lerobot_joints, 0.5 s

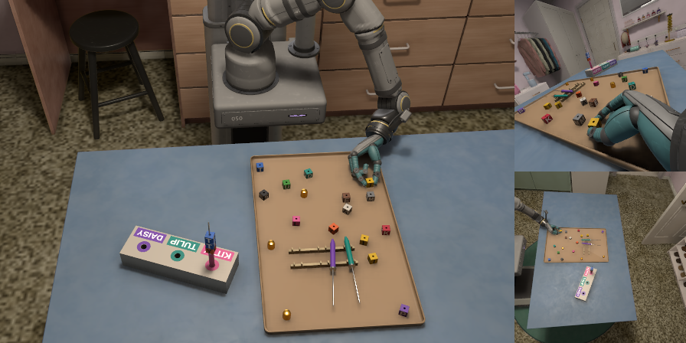R joints -61 48 -1 106 105 -73 46, 430 244 854, 89 8 -45, 9 -100 0, 4, tips 13 27 104, 13 50 105, 5 37 61. Torso joints 516. Base. Camera 1356 -87 1852, -70 6 -71, 8 100 0
{"j1.pos": -61.3, "j2.pos": 47.9, "j3.pos": -0.8, "j4.pos": 106.2, "j5.pos": 104.8, "j6.pos": -72.9, "j7.pos": 46.1, "grip.pos": 5, "thumb_x.pos": 13.0, "thumb_y.pos": 26.9, "thumb_z.pos": 104.1, "index_x.pos": 13.4, "index_y.pos": 50.5, "index_z.pos": 104.9, "middle_x.pos": 5.2, "middle_y.pos": 36.6, "middle_z.pos": 61.3, "t1.pos": 515.6, "forward.pos": 0.0, "left.pos": 0.0, "turn_left.pos": 0.0}

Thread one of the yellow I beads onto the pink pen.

{"j1.pos": -60.6, "j2.pos": 44.0, "j3.pos": -1.0, "j4.pos": 108.3, "j5.pos": 104.9, "j6.pos": -73.1, "j7.pos": 44.2, "grip.pos": 0, "thumb_x.pos": 13.8, "thumb_y.pos": 40.6, "thumb_z.pos": 100.1, "index_x.pos": 14.8, "index_y.pos": 38.3, "index_z.pos": 100.9, "middle_x.pos": 5.2, "middle_y.pos": 36.6, "middle_z.pos": 56.9, "t1.pos": 515.6, "forward.pos": 0.0, "left.pos": 0.0, "turn_left.pos": 0.0}
